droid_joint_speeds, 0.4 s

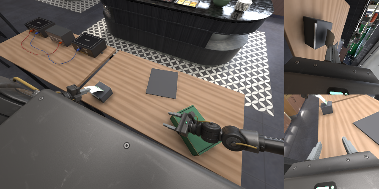R joints 66 35 -123 115 9 -7 -130, 368 -9 141, 7 88 -47, 100 -6 3, 66. L joints 16 90 -105 116 58 -7 -26, 321 520 157, 85 -13 -50, 50 -7 86, 0. Torso joints 867. Base. Head 26 58. Camera 113 31 748, 47 23 -85, 44 -90 0

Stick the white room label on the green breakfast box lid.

[-0.27, 0.65, -0.02, 0.30, 0.28, -0.05, -0.31, 0.40, 0.12, 0.05, 0.22, 0.34, -0.55, 0.09, -0.39, 1.00, 0.000, 0.000, 0.000, 0.000, 0.00, 0.00]
